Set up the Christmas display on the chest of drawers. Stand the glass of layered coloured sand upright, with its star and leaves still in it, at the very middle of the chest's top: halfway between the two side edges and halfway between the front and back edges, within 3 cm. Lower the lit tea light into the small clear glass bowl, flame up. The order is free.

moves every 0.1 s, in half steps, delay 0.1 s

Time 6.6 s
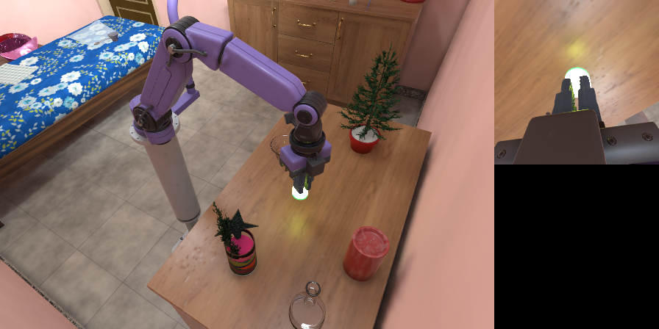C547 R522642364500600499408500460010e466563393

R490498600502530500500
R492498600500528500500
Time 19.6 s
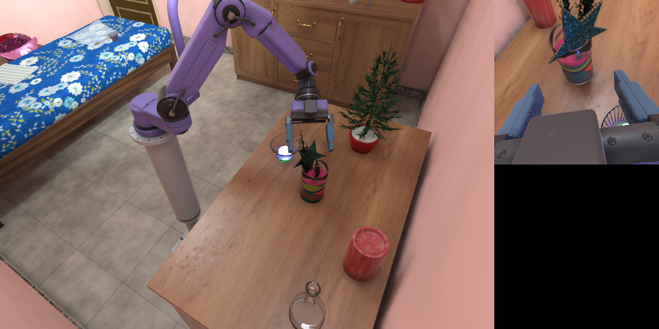C547 R532641391498557418400500502093e484565430

R501490516510500500500
hold
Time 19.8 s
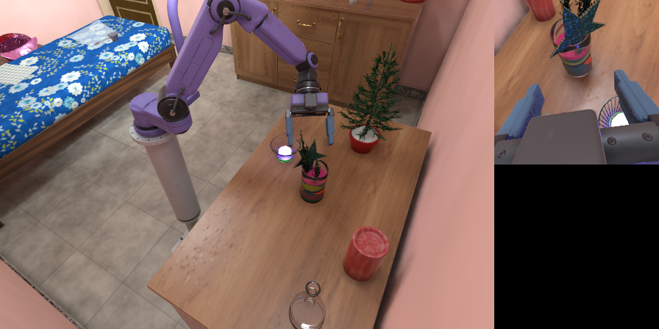C547 R533641393498559419400500502093e483564430

hold
R500500498
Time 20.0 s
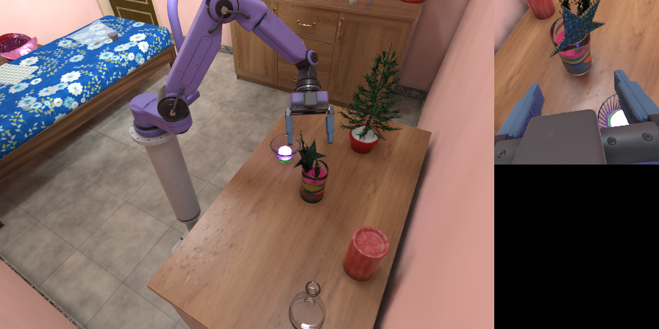C547 R533641393498559419400500502093e482564430

hold
hold
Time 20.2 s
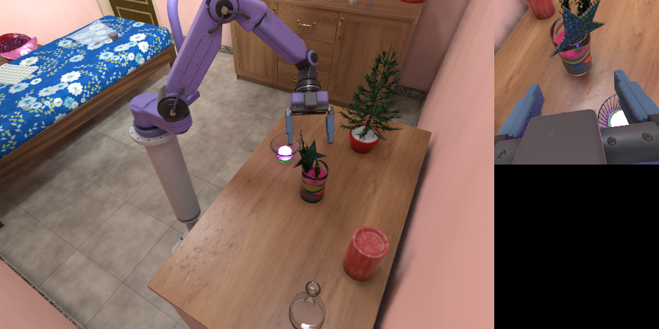C547 R533641393498559419400500502093e482564430

R500500500
hold
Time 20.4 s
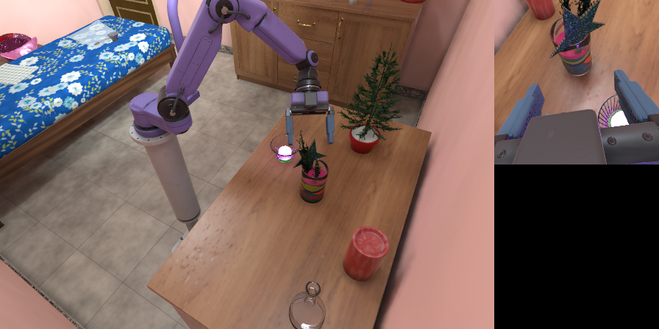C547 R533641393498559419400500502093e482564430

hold
hold
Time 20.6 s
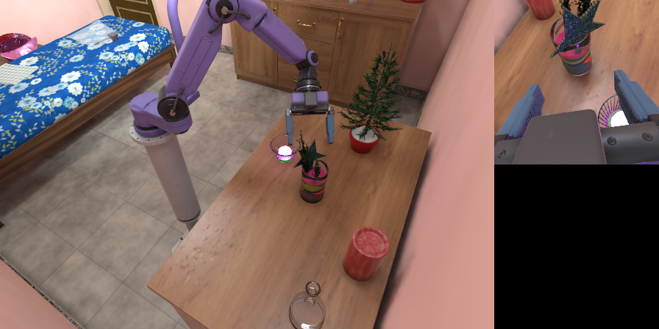C547 R533641393498559419400500502093e482564430

hold
hold
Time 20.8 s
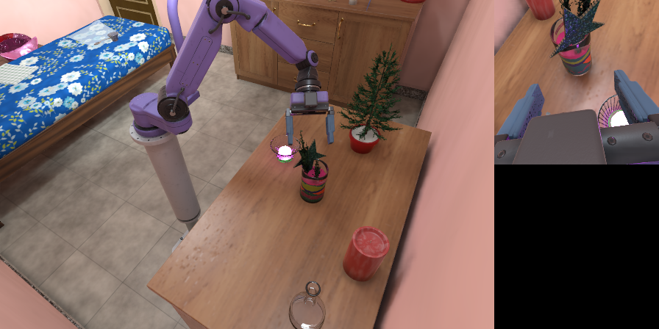C547 R533641393498559419400500502093e482564430

hold
hold
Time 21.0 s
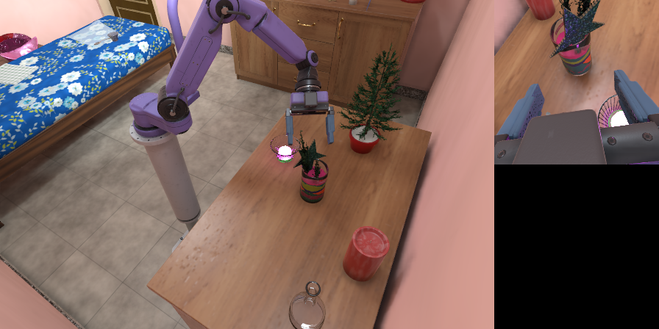C547 R533641393498559419400500502093e483564430

hold
hold
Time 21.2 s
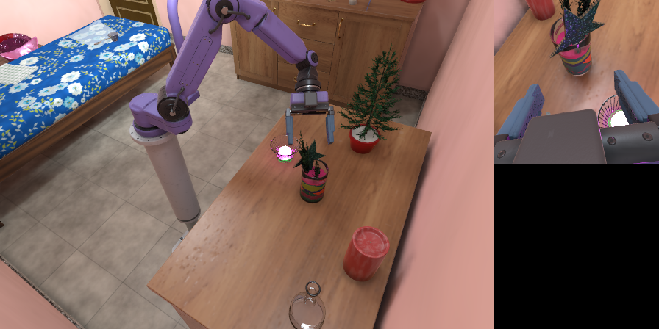C547 R533641393498559419400500502093e483564430

hold
hold
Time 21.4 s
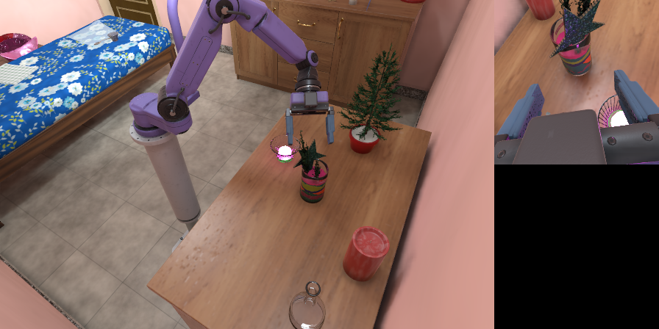C547 R533641393498559419400500502093e483564430

hold
hold
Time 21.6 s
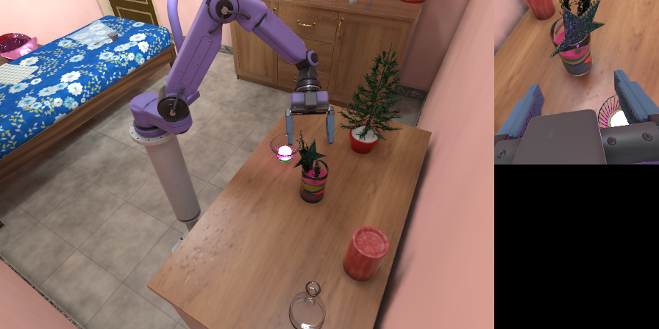C547 R533641393498559419400500502093e483564430

hold
hold
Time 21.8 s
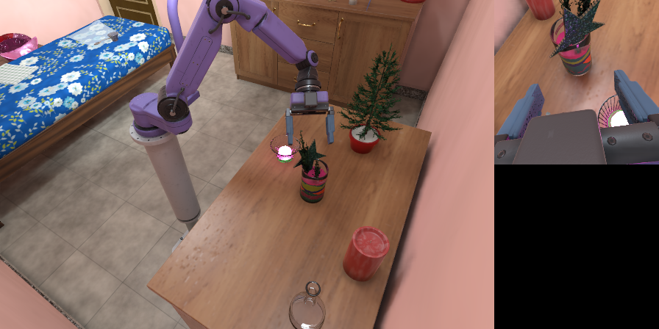C547 R533641393498559419400500502093e482564430

hold
hold
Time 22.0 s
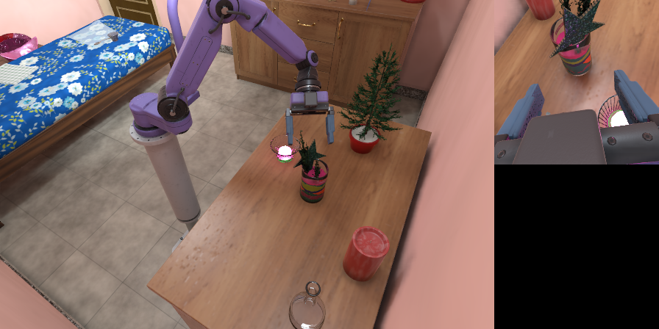C547 R533641393498559419400500502093e483564430

hold
hold
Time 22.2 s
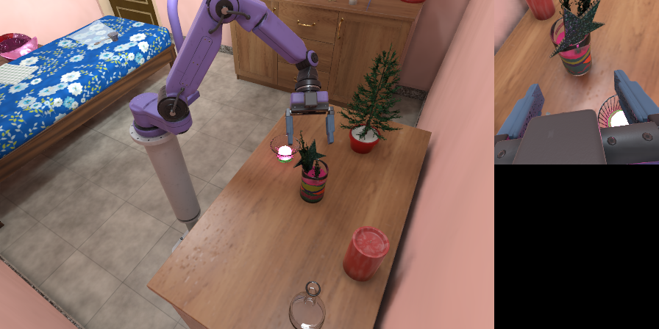C547 R533641393498559419400500502093e482564430

hold
hold
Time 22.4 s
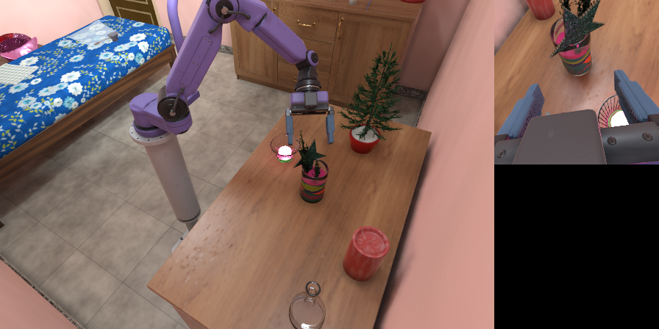C547 R533641393498559419400500502093e482564430

done
